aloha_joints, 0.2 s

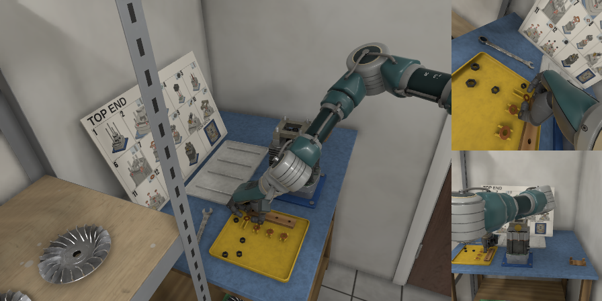R joints 90 38 -118 106 37 -59 95, 576 -96 802, 5 0 -100, 100 -6 5, 13, tips 18 27 106, 17 66 108, 7 44 74, -10 40 66, -22 39 60. Torso joints 644. Base. Camera 308 440 1443, 41 -72 -57, -90 -43 -10
[1.579, 0.666, -2.052, 1.843, 0.648, -1.035, 1.658, 0.13, 0.018, 0.027, 0.106, 0.017, 0.066, 0.108, 0.007, 0.044, 0.074, -0.010, 0.040, 0.066, -0.022, 0.039, 0.060, 0.644, 0.000, 0.000, 0.000]

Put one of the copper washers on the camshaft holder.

[1.576, 0.666, -2.053, 1.841, 0.645, -1.033, 1.659, 0.13, 0.017, 0.027, 0.106, 0.017, 0.066, 0.108, 0.007, 0.044, 0.074, -0.010, 0.040, 0.065, -0.021, 0.039, 0.059, 0.644, 0.000, 0.000, 0.000]
